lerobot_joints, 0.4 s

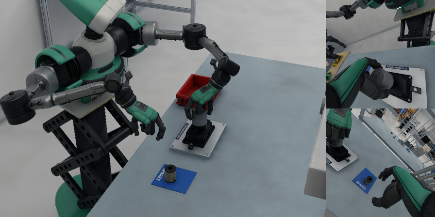R joints 112 70 -85 111 -91 70 -160, 518 -239 196, -1 0 -100, 92 39 -1, 60, tips 15 9 124, 24 84 125, 6 84 125, -10 40 66, -21 39 60. L joints 102 27 -89 66 128 -90 -85, 529 65 116, 1 0 -100, 58 81 1, 63, tips 15 -8 125, 24 -86 126, 6 -86 126, -10 -40 66, -21 -39 60. Torso joints 218. Base. Camera 1356 -1236 1151, -51 66 -55, 80 60 -2
{"right_j1.pos": 112.1, "right_j2.pos": 70.3, "right_j3.pos": -85.1, "right_j4.pos": 111.4, "right_j5.pos": -91.5, "right_j6.pos": 69.8, "right_j7.pos": -159.7, "right_grip.pos": 62, "right_thumb_x.pos": 15.1, "right_thumb_y.pos": 9.3, "right_thumb_z.pos": 124.3, "right_index_x.pos": 23.6, "right_index_y.pos": 83.8, "right_index_z.pos": 125.3, "right_middle_x.pos": 6.3, "right_middle_y.pos": 84.0, "right_middle_z.pos": 125.3, "right_ring_x.pos": -10.0, "right_ring_y.pos": 40.3, "right_ring_z.pos": 66.0, "right_little_x.pos": -21.3, "right_little_y.pos": 39.2, "right_little_z.pos": 59.6, "left_j1.pos": 102.4, "left_j2.pos": 26.6, "left_j3.pos": -89.2, "left_j4.pos": 65.8, "left_j5.pos": 128.4, "left_j6.pos": -90.3, "left_j7.pos": -85.2, "left_grip.pos": 66, "left_thumb_x.pos": 14.7, "left_thumb_y.pos": -7.8, "left_thumb_z.pos": 124.5, "left_index_x.pos": 23.8, "left_index_y.pos": -85.7, "left_index_z.pos": 125.6, "left_middle_x.pos": 6.4, "left_middle_y.pos": -86.4, "left_middle_z.pos": 125.8, "left_ring_x.pos": -9.5, "left_ring_y.pos": -39.8, "left_ring_z.pos": 65.9, "left_little_x.pos": -21.0, "left_little_y.pos": -38.8, "left_little_z.pos": 59.9, "t1.pos": 218.4, "forward.pos": 0.0, "left.pos": 0.0, "turn_left.pos": 0.0}

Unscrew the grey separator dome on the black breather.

{"right_j1.pos": 112.1, "right_j2.pos": 70.3, "right_j3.pos": -85.1, "right_j4.pos": 111.3, "right_j5.pos": -91.5, "right_j6.pos": 69.8, "right_j7.pos": -159.7, "right_grip.pos": 62, "right_thumb_x.pos": 15.3, "right_thumb_y.pos": 9.6, "right_thumb_z.pos": 124.3, "right_index_x.pos": 23.6, "right_index_y.pos": 84.0, "right_index_z.pos": 125.3, "right_middle_x.pos": 6.3, "right_middle_y.pos": 84.1, "right_middle_z.pos": 125.4, "right_ring_x.pos": -10.1, "right_ring_y.pos": 40.4, "right_ring_z.pos": 66.6, "right_little_x.pos": -20.5, "right_little_y.pos": 38.7, "right_little_z.pos": 59.7, "left_j1.pos": 102.4, "left_j2.pos": 26.6, "left_j3.pos": -89.2, "left_j4.pos": 65.8, "left_j5.pos": 128.4, "left_j6.pos": -90.3, "left_j7.pos": -85.1, "left_grip.pos": 41, "left_thumb_x.pos": 15.8, "left_thumb_y.pos": -26.0, "left_thumb_z.pos": 122.6, "left_index_x.pos": 23.5, "left_index_y.pos": -74.2, "left_index_z.pos": 124.7, "left_middle_x.pos": 6.4, "left_middle_y.pos": -74.4, "left_middle_z.pos": 123.9, "left_ring_x.pos": -9.6, "left_ring_y.pos": -40.3, "left_ring_z.pos": 64.9, "left_little_x.pos": -21.2, "left_little_y.pos": -39.2, "left_little_z.pos": 59.5, "t1.pos": 218.4, "forward.pos": 0.1, "left.pos": 0.1, "turn_left.pos": 0.0}
